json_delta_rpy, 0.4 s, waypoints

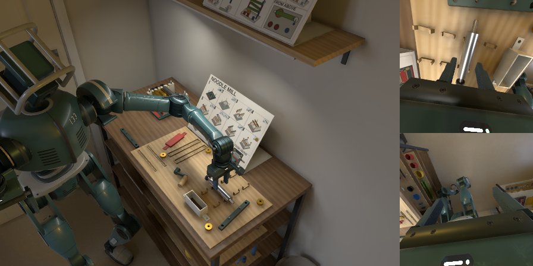R 281 -266 1114, -1 0 -100, -26 -97 0, 110. L 549 358 872, 0 0 -100, -27 -96 0, 42. Base. Camera 990 -342 1854, -47 60 -65, 79 61 0

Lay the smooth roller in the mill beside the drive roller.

{"left": {"position": {"x": -0.1, "y": 0.8, "z": -29.9}, "rotation": {"roll": -0.4, "pitch": -0.3, "yaw": 0.0}}, "base": {"forward": 0.2, "left": 0.0, "turn_left": 0.0}}
